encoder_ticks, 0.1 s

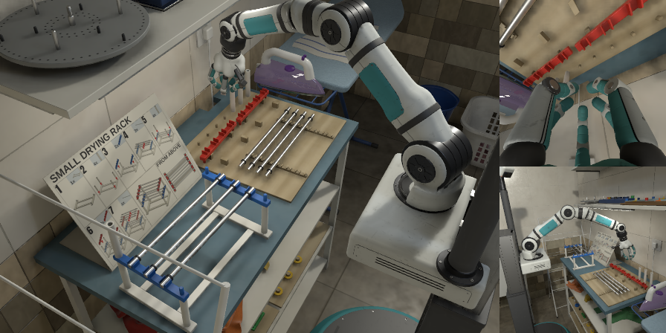R joints 17 48 68 -7 47 -15, 769 -240 1039, 26 -17 -95, 96 6 26, 32, tips 0 -24 147, 23 -8 147, 14 20 146, -14 20 146, -23 -7 147. Torso joints 746. Base. Camera -2 918 1921, 38 -64 -67, -86 -51 0
2243,2596,2817,1973,2579,1872,32,0,-24,147,23,-8,147,14,20,146,-14,20,146,-23,-7,147,746,0,0,2048

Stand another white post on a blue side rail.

2276,2678,2695,1976,2614,1857,33,0,-24,147,23,-8,147,14,19,146,-14,20,146,-23,-7,147,746,0,0,2048
